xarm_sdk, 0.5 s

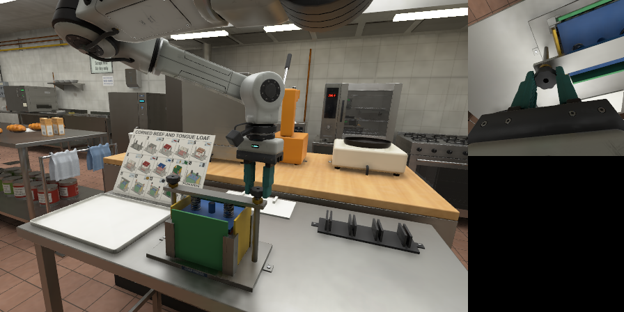R 525 170 200, 0 0 -100, -7 100 -1, 34. Base. Camera 56 -87 400, 80 56 -22, 58 -82 3
arm.set_servo_cartesian([525.2, 170.2, 200.0, -179.7, 0.2, -175.9])
arm.set_gripper_position(312)
base.move(0.0, 0.0, 0.0)

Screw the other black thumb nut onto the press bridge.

arm.set_servo_cartesian([524.4, 170.7, 198.7, -179.7, 0.2, -240.1])
arm.set_gripper_position(0)
